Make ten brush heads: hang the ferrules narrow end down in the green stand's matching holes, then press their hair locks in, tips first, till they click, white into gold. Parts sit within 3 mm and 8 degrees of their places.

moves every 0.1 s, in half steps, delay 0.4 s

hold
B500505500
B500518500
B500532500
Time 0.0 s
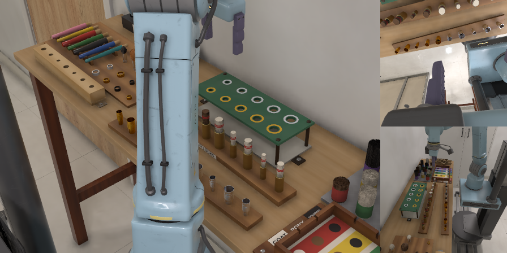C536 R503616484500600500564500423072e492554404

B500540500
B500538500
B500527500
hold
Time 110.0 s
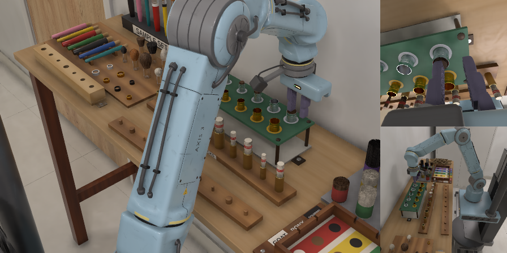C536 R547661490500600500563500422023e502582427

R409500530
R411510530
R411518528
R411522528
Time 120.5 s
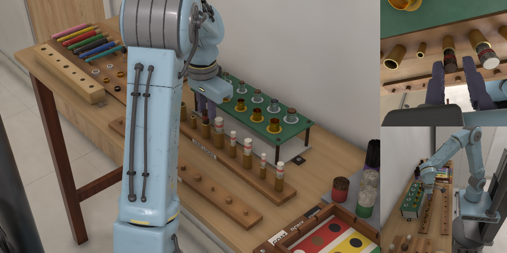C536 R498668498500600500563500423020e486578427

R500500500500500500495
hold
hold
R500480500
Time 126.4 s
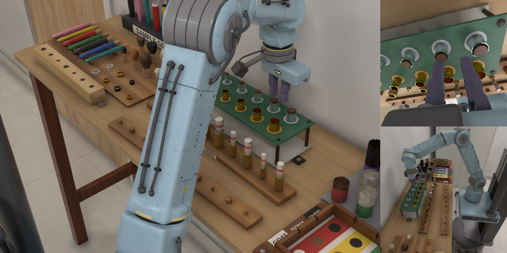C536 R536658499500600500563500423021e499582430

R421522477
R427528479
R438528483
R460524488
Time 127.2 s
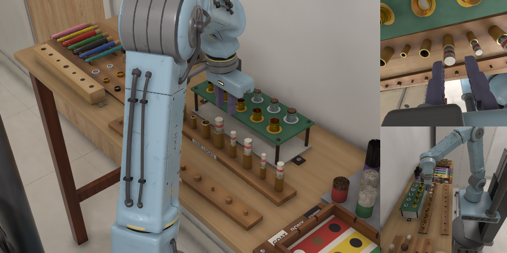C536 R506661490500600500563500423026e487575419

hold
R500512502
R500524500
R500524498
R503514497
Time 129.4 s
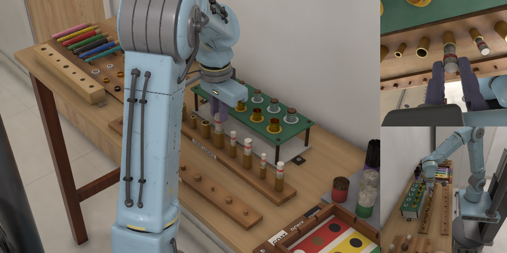C536 R505659489500600500563500423018e486575417

R588484484
R586492483
R575498487
R551502492
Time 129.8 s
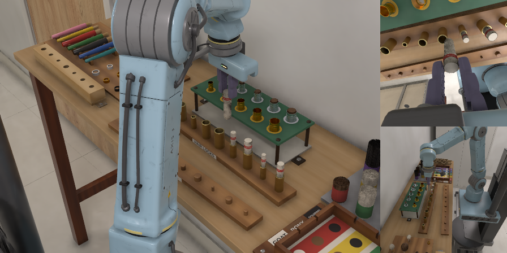C536 R517647487500600500563500423018e488574415

R532506493
R515506495
R506502499
hold
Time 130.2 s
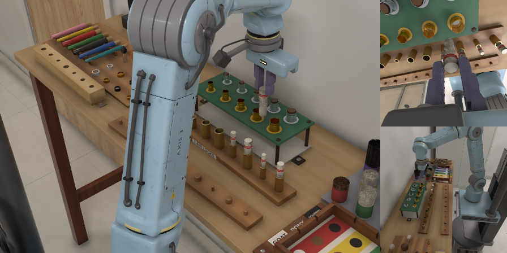C536 R532646485500600500564500423018e493575417

hold
R498506500
R498516500
R500536500
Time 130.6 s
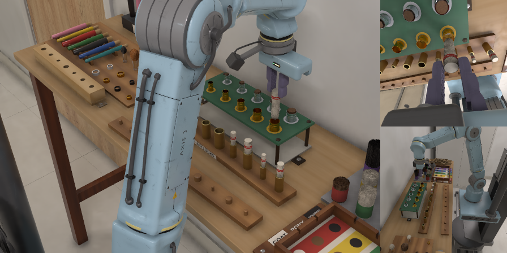C536 R535647484500600500563500423018e494576417

R500556500
R500558500
R498552500
R499540498
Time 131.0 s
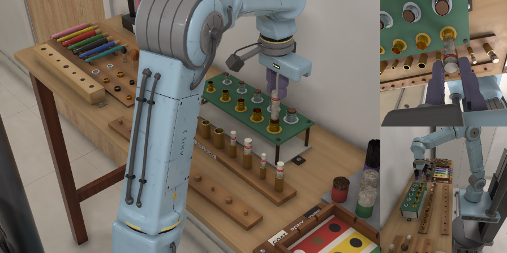C536 R534649484500600500563500423018e494576418

R500528500
R500516500
hold
hold
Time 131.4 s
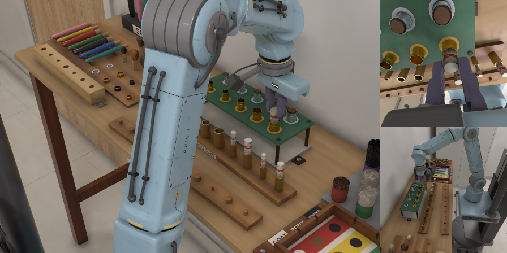C536 R534661484500600500563500423018e496577421

R500500500
hold
hold
R500500500500500500510
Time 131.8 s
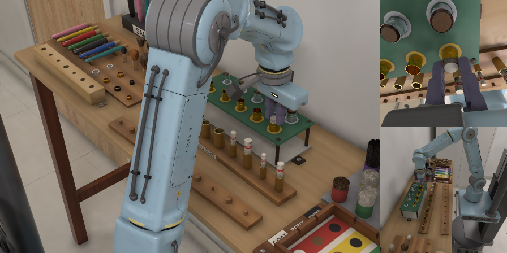C536 R534664484500600500563500423018e496578422

R500500500500500500505
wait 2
R500494500
R500486502
R503486495
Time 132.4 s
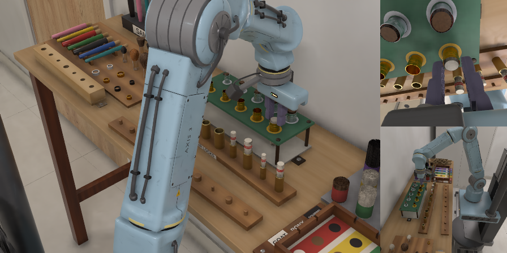C536 R534664484500600500563500423023e496578422

R512492484
R517500481
R511508490
R500512498
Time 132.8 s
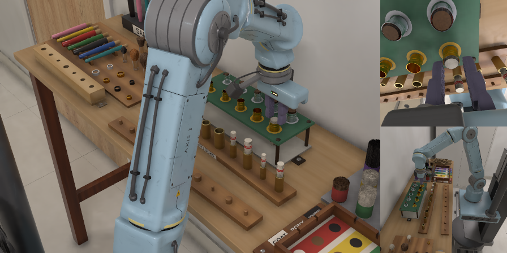C536 R534662484500600500563500423023e496577421

R498512500
R500510500
hold
hold
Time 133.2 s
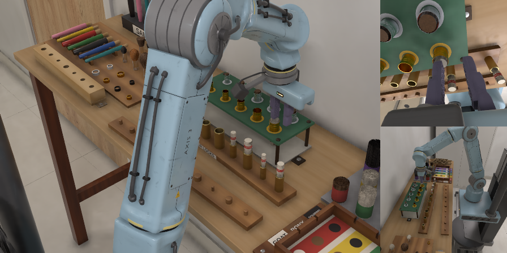C536 R537663482500600500563500423023e497577420

R500488502
R492470500
R467460498
R441466496500500500495
R427488495
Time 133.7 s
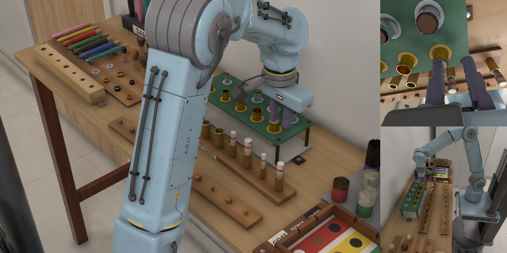C536 R537663482500600500563500423023e496577420

R421510496
R431528498
R443536497
R464532498
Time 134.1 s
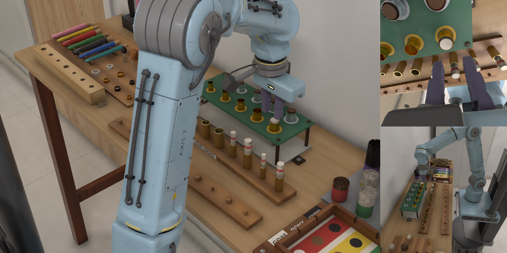C536 R528656481500600500563500423021e490574414

R480526497
R494516501
hold
hold
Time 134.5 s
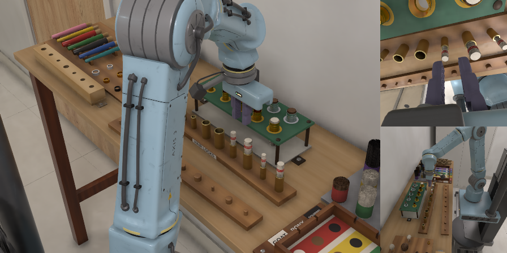C536 R514662480500600500563500423018e487574413

hold
R500512498
R500522498
R502522499
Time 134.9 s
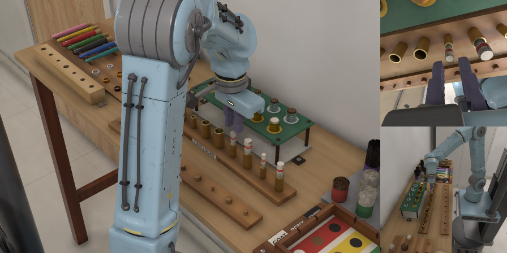C536 R513665480500600500563500423018e487574414

R502514499
R502508499
hold
hold
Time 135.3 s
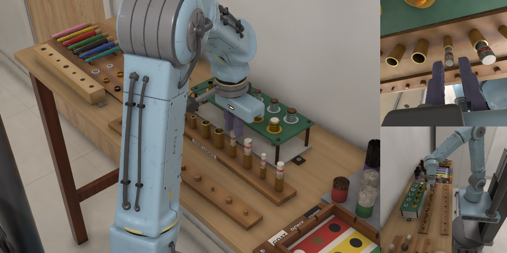C536 R513668479500600500563500423018e488574415

R500500500500500500491
hold
hold
hold
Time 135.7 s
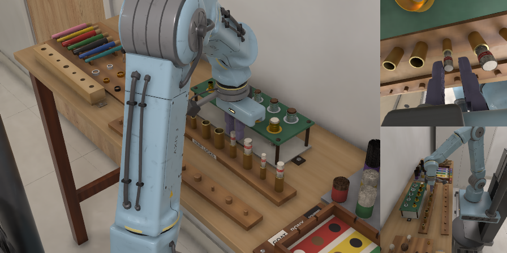C536 R513669479500600500563500423018e488574416

R498500500500500500497
hold
hold
hold
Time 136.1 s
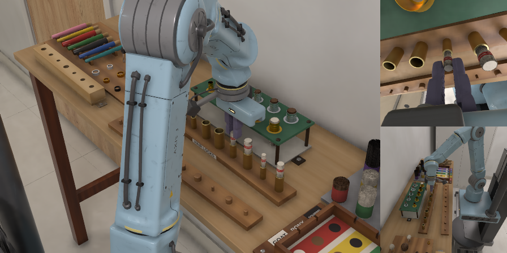C536 R513669479500600500563500423011e488574416

R500478500
R500450500
R500422502
R500414510
R498432543
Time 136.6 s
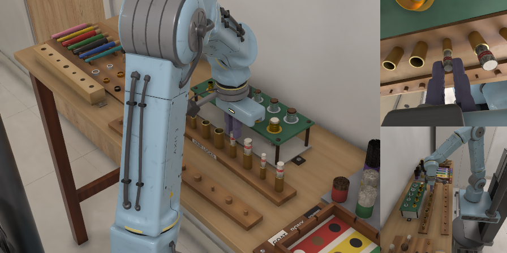C536 R513669479500600500563500423011e488574415

R497460582
R496482602
R494488603
R492494593
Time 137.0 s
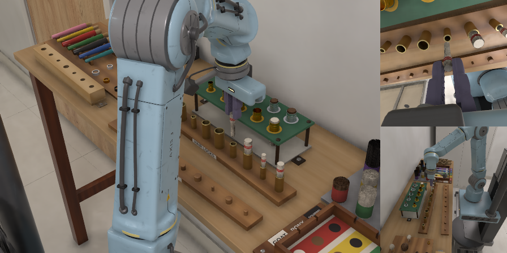C536 R513653481500600500563500422011e486573411

R495500581
R498504561
R497508540
R498506518
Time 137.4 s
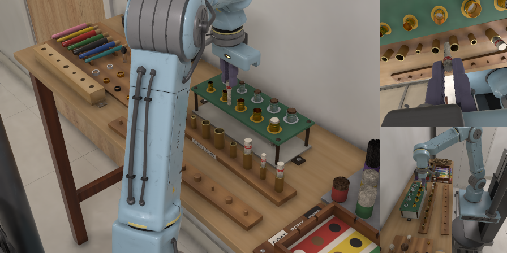C536 R511648504500600500563500423011e490579428

hold
hold
hold
R500506500
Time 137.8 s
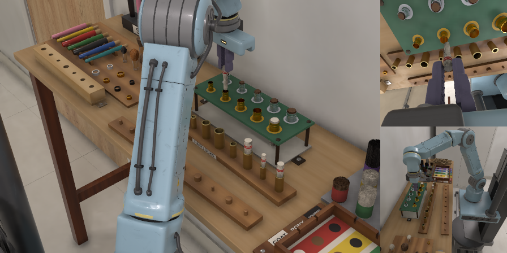C536 R510649514500600500563500423011e491583436

R500516498
R500532498
R500544500
R500548502
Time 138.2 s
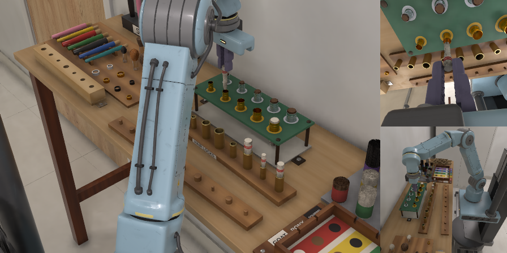C536 R510649514500600500563500423011e492583436

R500544500
R500534500
R502526500
R500514500
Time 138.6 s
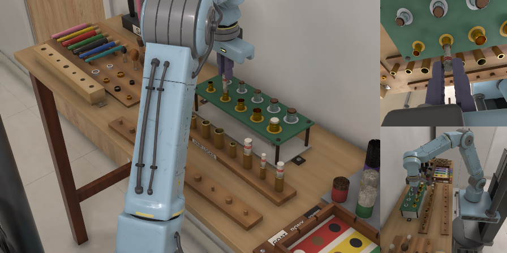C536 R510658514500600500563500423011e492584438

R500506500
hold
hold
R500500500500500500504
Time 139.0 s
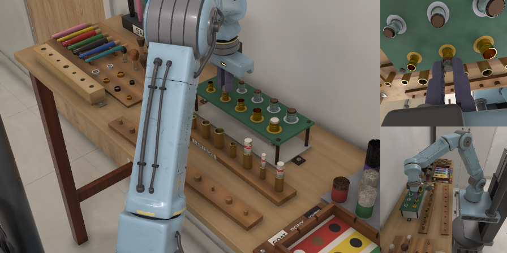C536 R510664514500600500563500423011e493585439

hold
hold
hold
R500496500
